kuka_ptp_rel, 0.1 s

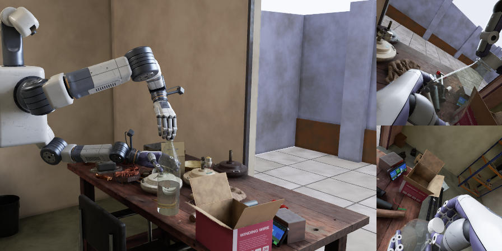R joints 112 27 -120 87 -84 106 -25, 560 -242 339, 0 0 -100, -24 -97 0, 22, tips 14 32 123, 21 71 125, 3 67 125, -12 63 122, -28 66 109. L joints 29 -3 -57 79 -13 -26 116, 561 -241 207, 16 -94 -29, -99 -17 0, 81, tips 12 1 125, 20 -97 127, 3 -94 127, -13 -96 123, -28 -95 107. Torso joints 779. Base. Camera -318 -1505 661, 60 78 -18, 79 -61 1

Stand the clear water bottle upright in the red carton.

R: PTP_REL {A1 0.14, A2 -0.28, A3 -0.49, A4 -0.67, A5 0.99, A6 -0.17, A7 1.03}
R: GRIP(7.4)
L: GRIP(66.1)
